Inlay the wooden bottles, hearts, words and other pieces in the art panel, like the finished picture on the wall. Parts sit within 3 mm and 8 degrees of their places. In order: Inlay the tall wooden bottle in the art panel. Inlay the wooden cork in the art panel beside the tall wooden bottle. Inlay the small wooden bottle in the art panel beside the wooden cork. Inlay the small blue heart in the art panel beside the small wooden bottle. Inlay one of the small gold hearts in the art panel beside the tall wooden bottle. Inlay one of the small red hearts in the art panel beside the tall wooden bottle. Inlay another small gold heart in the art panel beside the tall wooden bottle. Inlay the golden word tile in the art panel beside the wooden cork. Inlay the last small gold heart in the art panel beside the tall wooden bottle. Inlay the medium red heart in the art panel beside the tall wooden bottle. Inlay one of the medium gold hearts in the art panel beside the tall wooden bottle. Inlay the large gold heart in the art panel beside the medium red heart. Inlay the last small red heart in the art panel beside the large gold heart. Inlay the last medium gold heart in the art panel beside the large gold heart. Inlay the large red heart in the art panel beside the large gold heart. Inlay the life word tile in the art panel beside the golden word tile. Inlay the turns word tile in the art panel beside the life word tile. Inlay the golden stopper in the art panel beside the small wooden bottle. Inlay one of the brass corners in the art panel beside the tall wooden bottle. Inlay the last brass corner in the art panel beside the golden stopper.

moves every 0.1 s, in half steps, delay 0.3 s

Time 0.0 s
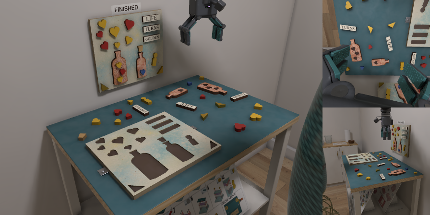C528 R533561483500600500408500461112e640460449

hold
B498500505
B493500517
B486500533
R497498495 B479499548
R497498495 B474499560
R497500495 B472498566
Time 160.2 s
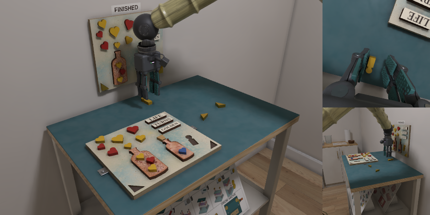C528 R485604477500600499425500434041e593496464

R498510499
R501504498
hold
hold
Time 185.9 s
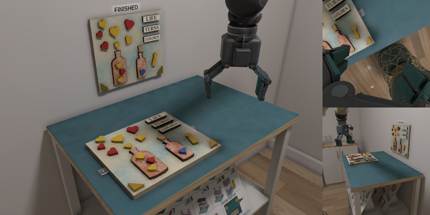C528 R544574402500600500599500489112e636483472

done
